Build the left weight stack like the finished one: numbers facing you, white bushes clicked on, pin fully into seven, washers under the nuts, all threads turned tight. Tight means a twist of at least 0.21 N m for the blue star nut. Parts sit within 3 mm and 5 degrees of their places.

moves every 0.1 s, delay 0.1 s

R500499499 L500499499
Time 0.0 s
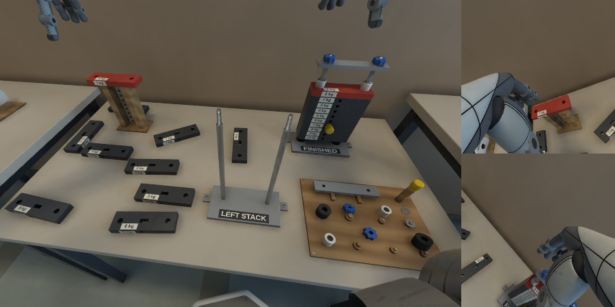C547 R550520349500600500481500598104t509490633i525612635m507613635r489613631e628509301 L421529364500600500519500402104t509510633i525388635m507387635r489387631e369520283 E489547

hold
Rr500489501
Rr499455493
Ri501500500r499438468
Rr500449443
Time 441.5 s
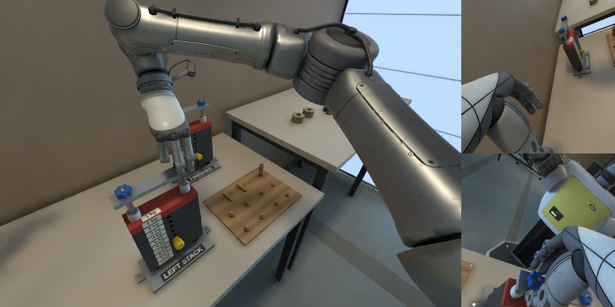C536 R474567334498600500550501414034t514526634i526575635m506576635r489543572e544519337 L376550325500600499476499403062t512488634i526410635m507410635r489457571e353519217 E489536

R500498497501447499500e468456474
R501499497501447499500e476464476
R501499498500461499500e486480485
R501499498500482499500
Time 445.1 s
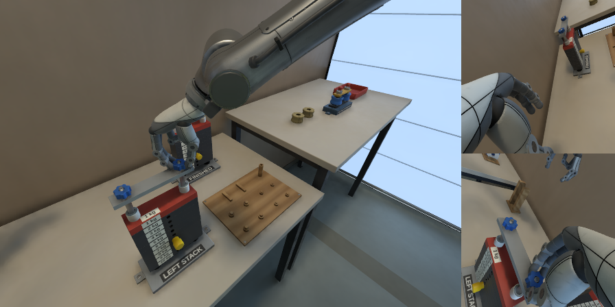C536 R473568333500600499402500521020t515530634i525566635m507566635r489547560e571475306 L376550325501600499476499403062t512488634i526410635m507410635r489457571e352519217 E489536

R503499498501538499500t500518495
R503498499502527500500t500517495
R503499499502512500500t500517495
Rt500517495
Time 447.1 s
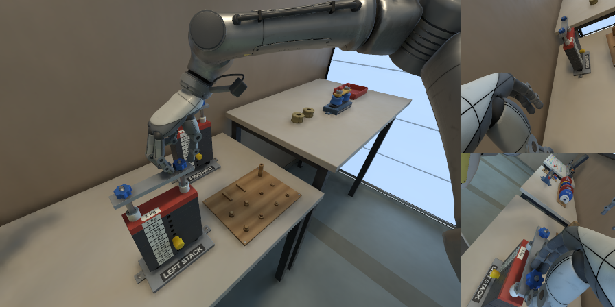C536 R474568334500600502428501430034t514526634i526576635m507576636r489544571e573509332 L376550325500600499476500403062t512488634i526410635m507410635r489457571e353519217 E489536

R501499497498446500500e451530519
R500499497499446499500
R500499497500446499500e446515506
R500500497500446499500e447506500
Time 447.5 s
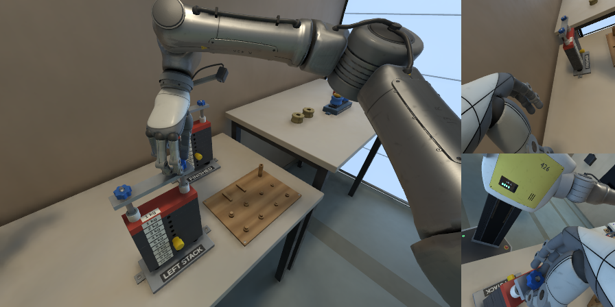C536 R474568334499600501487501401034t514526634i526575635m507576635r489544571e560518337 L376550325500600499476499403062t512488634i526410635m507410635r489457571e353519217 E489536

R500499497500446499500e451502496
R500499497500446499500e455494492
R500500498501446499500e460474483
R500499498501446499500e465458475
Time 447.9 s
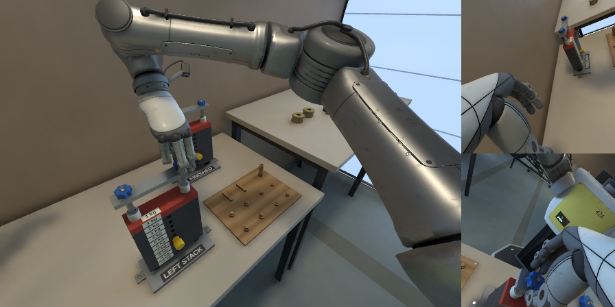C536 R474568334498600499559501420034t514526634i526575635m507576635r489544571e542519336 L376550325500600499476499403062t512488634i526410635m507410635r489457571e353519217 E489536

R501498497501446499500e473459474
R501498497501454499500e483473481
R501499498501474499500
R501500499500491499500
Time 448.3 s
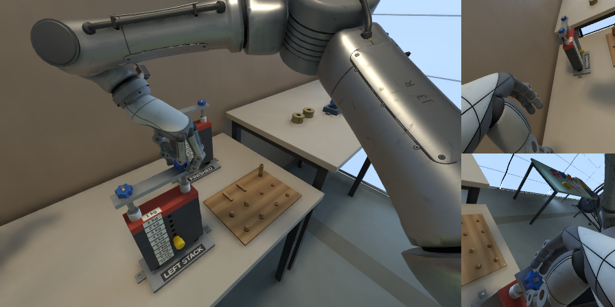C536 R474567334499600500597501477034t514526634i526575635m507576635r489544571e533503328 L377550325501600499476500403062t512488634i526410635m507410635r489457571e353519218 E489536

hold
hold
Rt500502500i500497500m500498500
R501499498501501500500t501504500i500495500m500495500
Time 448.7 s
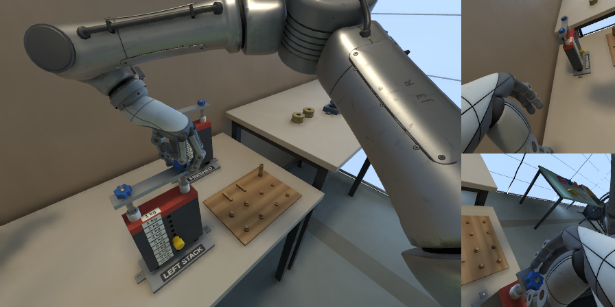C536 R474567334500600499598500478034t515526634i526575635m507576635r489544571e532503327 L376550325501600499476499403062t512488634i526410635m507410635r489457571e353519217 E489536

Ri500495500
R502499499500501500500t501504500i500495500m500495500
R502499499500502500500t500499500i500495500m500495500
Ri500495500m500495500
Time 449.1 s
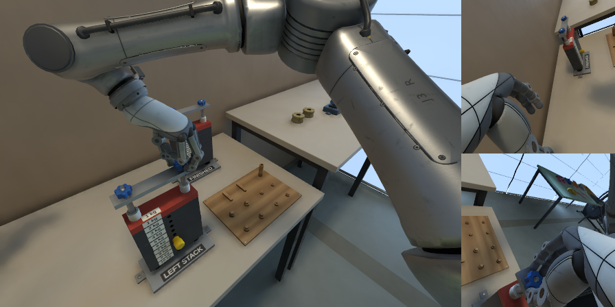C536 R474567334500600500597500477024t515529634i526569635m507569635r489544571e532503327 L376550325501600499476499403062t512488634i526410635m507410635r489457571e353519217 E489536

R502499499500502501500i500495500m500495500
R501499499500503501500t500505499i500498499m500499499
R501500499500507500500t501514497i499495498m500496498r500500497
R500500499500514500500t502521495i498492497m500493496e496499499
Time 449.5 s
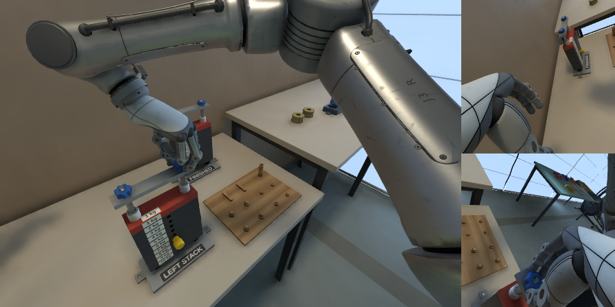C536 R474567334499600500596501472022t515528634i526566636m507567635r489544571e532503327 L376550325500600499476500403062t512488634i526410635m507410635r489457571e353519217 E489536

R501499499500529500500t502520494i498491497m500491496r500500497
R502499499500544500500t502520494i498489496m499490496r500500497e505497500
R502500499500551500500t501519494r500500497
R502499499500553500500t501519495r500500497e519495502
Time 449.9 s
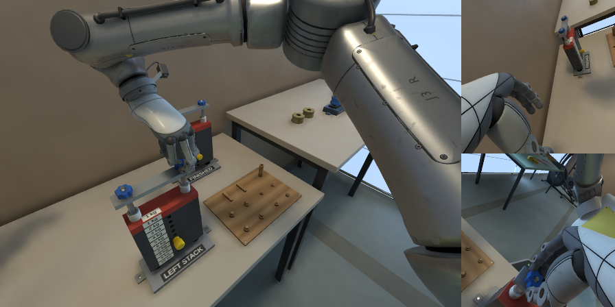C536 R474568333500600500573500432020t515530634i526566635m506566635r489544567e534502327 L376550325501600499476499403062t512488634i526410635m507410635r489457571e353519217 E489536

R502499499500553501500t501519495r500501497e531504509
R502499499500553501500t501520495i498490497m500492497r500501497e544519518
R502499500499553501500t501520494r500501497e555530521
R502499500499553501500t501520494e556532518
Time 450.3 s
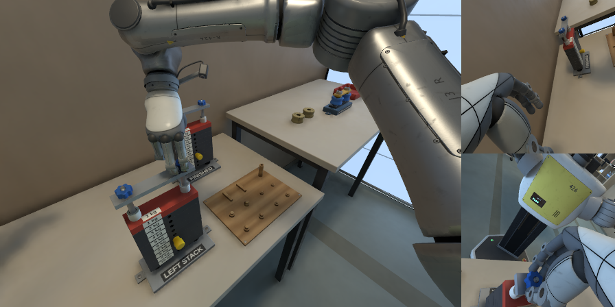C536 R474568333501600501496501400020t515530634i526566635m506566635r489545562e552506332 L376550325501600499476500403062t512488634i526410635m507410635r489457571e353519217 E489536

R502499499500553501500t501520494r500501498e557529512
R502499499500554501500t501519494
R502499499500554501500t501519494r499502499
R502499499501553501500t501519494e537467476
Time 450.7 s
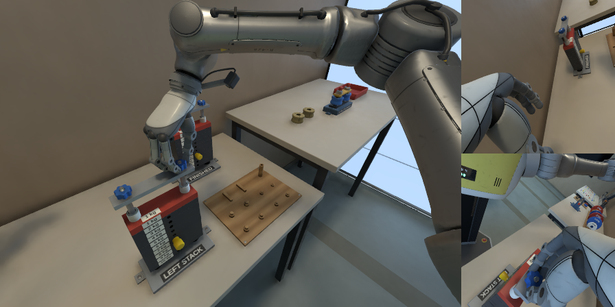C536 R473568333501600500428501431020t515531634i526566636m506566635r489546560e573509332 L376550325501600499476499403062t512488634i526410635m507410635r489457571e353519217 E489536

R502500499501553501500t500519494i498489496e527453467
R502500498501551501500t500519494
R502500498501544501500t500519494e494437453
R501500498501537501500t500519494
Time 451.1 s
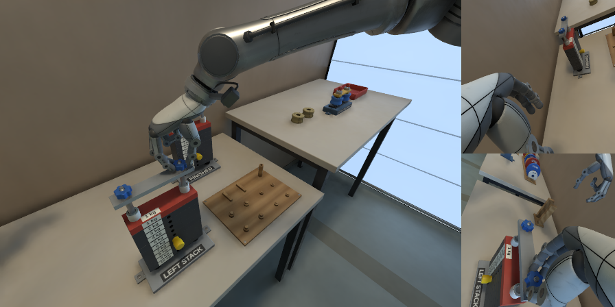C536 R473568334501600500400501495020t515530634i526566635m506566635r488547560e578487317 L376550325501600499476499403062t512488634i526410635m507410635r489457571e353519217 E489536

R501500497501533501500t500519494e450429433
R501501496501534500500t500520495
R502500497501537499500t500520494
R503499498501536499500t500520494i499491497e397469405
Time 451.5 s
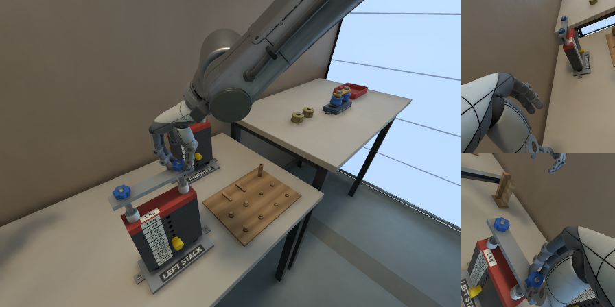C536 R473568333500600499407501537020t515530634i526566635m506566635r488547560e560465294 L376550325500600499476499403062t512488634i526410635m507410635r489457571e352519217 E489536

R503499498502524500500t500520494e435490442
Rt500520494
Rt500520494i498490497
R502499498501500499500t500519494
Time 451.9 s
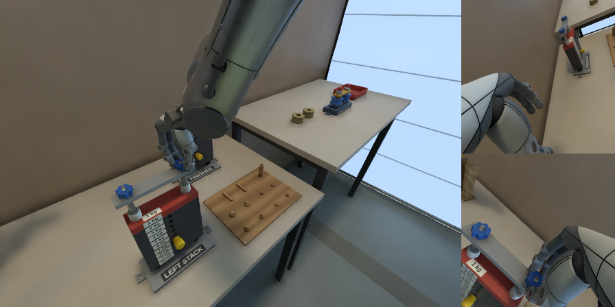C536 R474568334499600499421500562019t515531634i526566635m506566635r488547560e534457270 L377550326501600499476499403062t512488634i526410635m507410635r489457571e353519218 E489536

Rt499519494
Rt499518494
Rt499514496i498492497m500493497
R502500498500499500500t500505499i499497499m500498499
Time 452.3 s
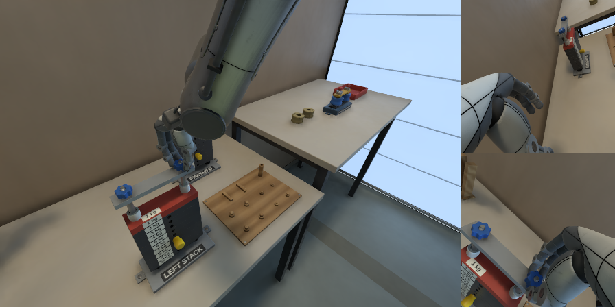C536 R474568334500600500422500562020t515531634i526566635m506566635r488547560e533457268 L376550326501600499476500403062t512488634i526410635m507410635r489457571e353519217 E489536

R501500498500497500500t500499500i500501500m500501500
R501500498500491500500
R501500498500485499500i500501500
R501500498499476500500t500499500i500501500m500501500
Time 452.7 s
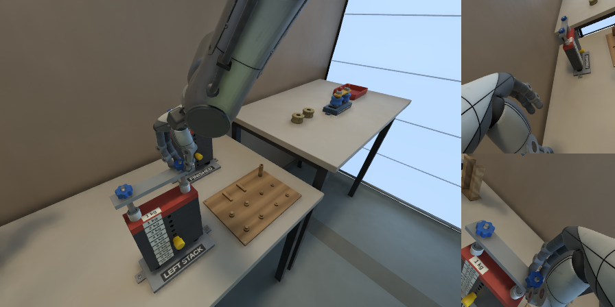C536 R474568334500600500416500555023t515529634i526568636m506568636r488547560e536457272 L376550326501600499476500403062t512488634i526410635m507410635r489457571e353519218 E489536

R501500497499468500500t500497500i500503500m500503500e590538588
R503500500500463501500t499494500i500508500m500507500r500498503e596565600
R504499502500462501500i500509500r501497507
R503498502499462501500t500498500i500508500m501504500r501497507e549582573
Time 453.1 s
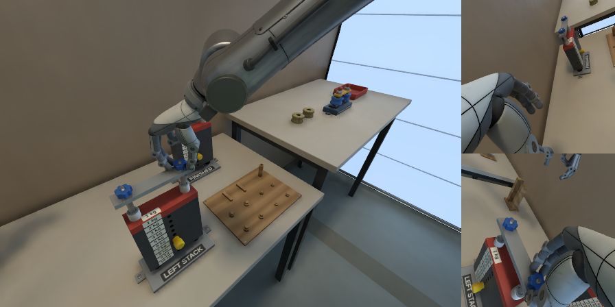C536 R473568333501600501401501512033t514524634i526573635m506574636r489546562e566471302 L376550326500600499476500403062t512488634i526410635m507410635r489457571e353519218 E489536

R502498499499458501500t500501500r500499506
R501499497499452501500t500503500i499500500r500500504e499566547
R501499497499448500500i500498500r500500503
R501499498498446500500t500501500e466547532
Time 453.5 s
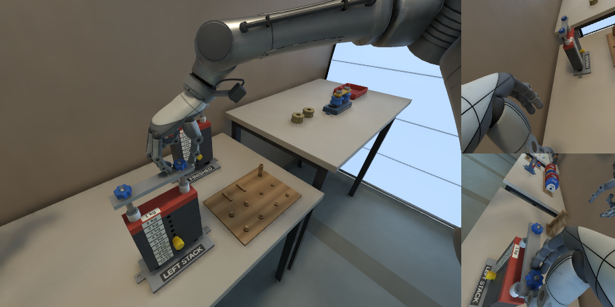C536 R474568334500600502412501452036t514525634i525578635m507576636r489544570e579500326 L376550325500600499476500403062t512488634i526410635m507410635r489457571e353519217 E489536

R501500498498446500500
R500500497499446500500e451527517
R500500497499446499500
R500499497500446499500e446515506
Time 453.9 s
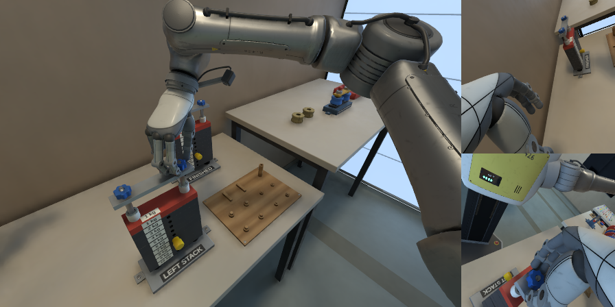C536 R474568334499600501470501405034t514526634i526576635m507576636r489544571e564516336 L376550325500600499476499403062t512488634i526410635m507410635r489457571e353519217 E489536

R501500498500446499500e448507500
R501499498500446499500e451502496
R500499498500446499500e457490490
R500499497501446499500e462471482
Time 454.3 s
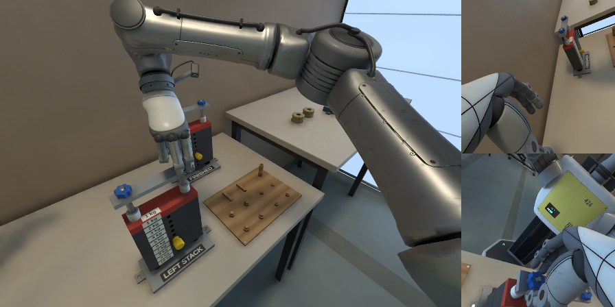C536 R474568334498600500545500410034t514526634i526576635m507576636r489544571e546520337 L376550325500600499476499403062t512488634i526410635m507410635r489457571e353519217 E489536

R500498497501446499500e466459475
R501498497501446499500e474461475
R501498498501456499500e483474482
R501499499501476499500
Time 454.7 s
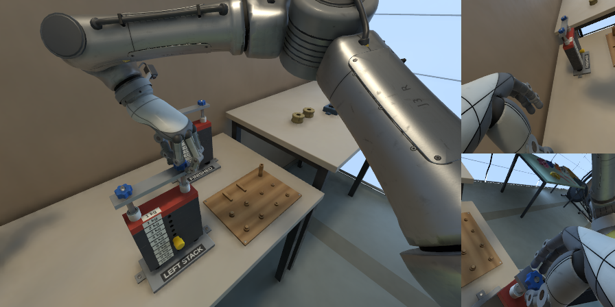C536 R474568334499600499594501466034t514526634i526576635m507576636r489544571e534506330 L376550325501600499476500403062t512488634i526410635m507410635r489457571e353519217 E489536

hold
R501500499
hold
hold
